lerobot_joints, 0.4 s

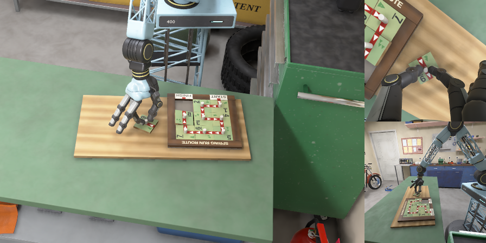R joints 29 32 8 115 16 24 27, 676 -192 48, 25 10 -96, 45 -89 2, 11, tips 0 -17 176, 30 125 157, 0 17 178, -30 124 157. Torso joints 549. Base. Camera 1871 -283 1320, -67 13 -73, 11 99 7
{"j1.pos": 28.8, "j2.pos": 31.6, "j3.pos": 8.5, "j4.pos": 114.7, "j5.pos": 15.8, "j6.pos": 23.5, "j7.pos": 27.2, "grip.pos": 7, "thumb_x.pos": 0.0, "thumb_y.pos": -17.4, "thumb_z.pos": 175.6, "index_x.pos": 30.3, "index_y.pos": 124.9, "index_z.pos": 156.6, "middle_x.pos": 0.0, "middle_y.pos": 16.8, "middle_z.pos": 177.8, "ring_x.pos": -30.3, "ring_y.pos": 124.5, "ring_z.pos": 157.1, "t1.pos": 548.8, "forward.pos": 0.0, "left.pos": 0.0, "turn_left.pos": 0.0}

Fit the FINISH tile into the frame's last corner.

{"j1.pos": 28.7, "j2.pos": 31.6, "j3.pos": 8.4, "j4.pos": 114.7, "j5.pos": 15.7, "j6.pos": 23.4, "j7.pos": 27.2, "grip.pos": 0, "thumb_x.pos": 0.0, "thumb_y.pos": -12.3, "thumb_z.pos": 173.7, "index_x.pos": 30.3, "index_y.pos": 116.9, "index_z.pos": 163.6, "middle_x.pos": 0.0, "middle_y.pos": 7.4, "middle_z.pos": 174.9, "ring_x.pos": -30.3, "ring_y.pos": 117.5, "ring_z.pos": 163.1, "t1.pos": 548.5, "forward.pos": -0.1, "left.pos": 0.0, "turn_left.pos": 0.0}
